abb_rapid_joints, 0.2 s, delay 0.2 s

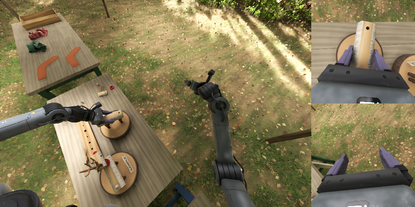R joints 39 6 -20 83 -27 -65 -133, 732 -100 1029, 75 16 -64, 10 -99 -13, 94. L joints 53 93 -84 117 -30 5 -119, 396 386 899, 38 -42 -82, -74 -67 0, 58. Torso joints 438. Base. Head 17 60. Camera 224 19 1555, 48 14 -87, 29 -96 0
T_ROB_R: MoveAbsJ [38.7,6.5,-19.6,83.2,-26.9,-65.1,-132.8], vmax, fine, tool0;
T_ROB_R: g_MoveTo 94.0;
T_ROB_L: MoveAbsJ [52.6,93.4,-83.7,117.0,-30.3,5.0,-118.8], vmax, fine, tool0;
T_ROB_L: g_MoveTo 57.5;
Set_torso [438.1];
Set_base [0.0,0.0,0.0];
Set_head [16.6,59.9];

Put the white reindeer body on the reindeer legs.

T_ROB_R: MoveAbsJ [38.7,6.5,-19.5,83.2,-27.0,-65.1,-132.8], vmax, fine, tool0;
T_ROB_L: MoveAbsJ [52.2,93.1,-84.0,116.7,-29.6,4.9,-119.1], vmax, fine, tool0;
T_ROB_L: g_MoveTo 47.7;
